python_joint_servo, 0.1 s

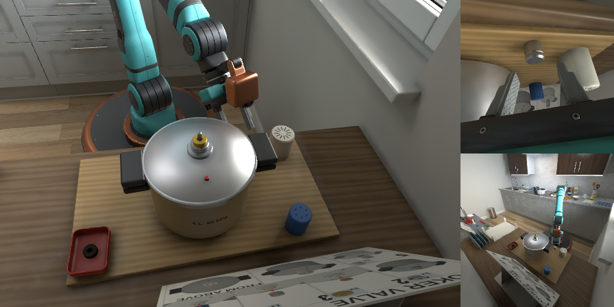R joints -6 -18 131 0 25 0, 591 61 67, 68 8 -73, -12 99 0, 52. Camera 1046 -265 614, -55 37 -75, 50 86 6
arm.servo_j([-0.113, -0.320, 2.281, 0.008, 0.430, -0.008])
arm.gripper.move(0.052)

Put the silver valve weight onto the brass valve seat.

arm.servo_j([-0.113, -0.308, 2.291, 0.008, 0.409, -0.008])
